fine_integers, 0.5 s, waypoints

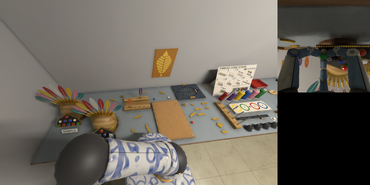R 235 305 899, 79 0 -61, 31 87 40, 16, tips 0 -17 131, 14 8 131, -13 7 131. Base. Camera 18 143 1609, 67 -7 -74, -11 -99 0
23454,30495,89942,5840,21693,2841,1595,0,-1702,13123,1364,776,13118,-1346,708,13139,0,0,0

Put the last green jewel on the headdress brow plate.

24669,30563,89142,5833,21703,2864,1593,0,-1804,13125,1468,779,13122,-1446,711,13139,7,2,-6
